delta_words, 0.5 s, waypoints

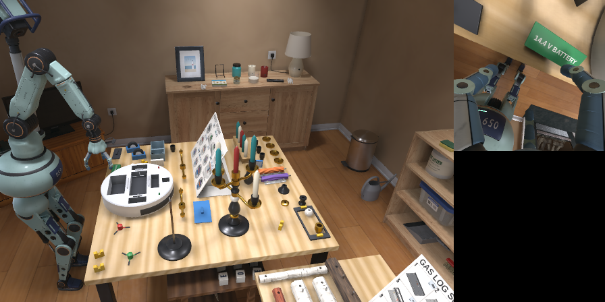R -661 1023 1472, -1 100 0, 9 0 -100, 114, tips 0 -65 147, 56 33 147, -56 33 147. Base. Camera 1080, 1 53 85, 100 -2 0

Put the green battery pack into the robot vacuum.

R right 28 down 1 near 2 tipnear 1 cw 35 close 1t500500500i500500500m500500500 B500500500
